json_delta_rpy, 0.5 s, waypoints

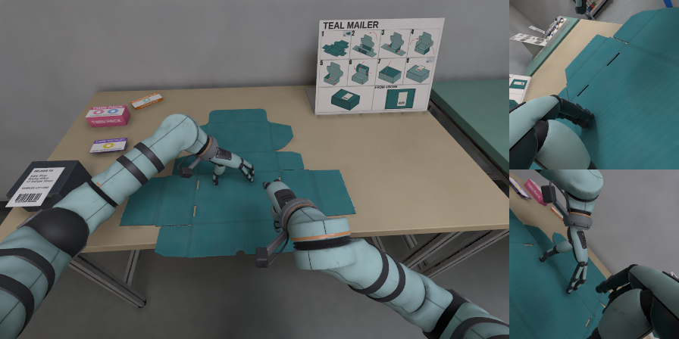R 412 -37 94, 33 9 -94, 91 25 34, 60, tips 13 -11 103, 13 88 104, 5 37 63. L 545 58 14, 1 -3 -100, -13 99 -3, 81, tips 13 8 103, 18 -89 104, 3 -88 106. Base. Head 0 42. Camera 133 -1 526, 66 0 -75, 0 -100 0

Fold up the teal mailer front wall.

{"right": {"position": {"x": -13.5, "y": 5.8, "z": -21.2}, "rotation": {"roll": -0.1, "pitch": 0.1, "yaw": 0.0}, "grip": 0.51, "thumb": {"thumb_x": 0.1, "thumb_y": 14.3, "thumb_z": -6.4}, "index": {"index_x": 0.0, "index_y": -14.2, "index_z": -8.4}, "middle": {"middle_x": 0.1, "middle_y": -0.3, "middle_z": -0.1}}, "left": {"position": {"x": 0.6, "y": 1.3, "z": 3.0}, "rotation": {"roll": 1.4, "pitch": 0.6, "yaw": 0.2}, "grip": 0.96, "thumb": {"thumb_x": 1.6, "thumb_y": -1.2, "thumb_z": 0.1}, "index": {"index_x": 0.1, "index_y": 0.1, "index_z": 0.0}, "middle": {"middle_x": -0.8, "middle_y": 10.9, "middle_z": 1.6}}}
